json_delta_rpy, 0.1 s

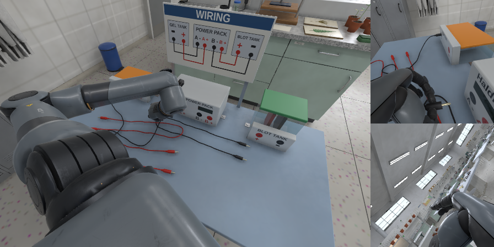R 509 -44 569, 71 69 12, 68 -72 12, 96, tips 17 -13 122, 29 106 123, 6 107 125, -18 107 121. L 357 486 65, 43 14 -89, 56 -81 14, 2, tips 18 -32 107, 25 -55 109, 6 -45 63, -14 -43 56. Base. Head 49 49. Camera 101 59 567, 43 50 -75, 75 -66 0

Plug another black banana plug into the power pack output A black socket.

{"left": {"position": {"x": 1.9, "y": 3.6, "z": -9.5}, "rotation": {"roll": 0.3, "pitch": 1.7, "yaw": 0.9}, "grip": 0.00}}
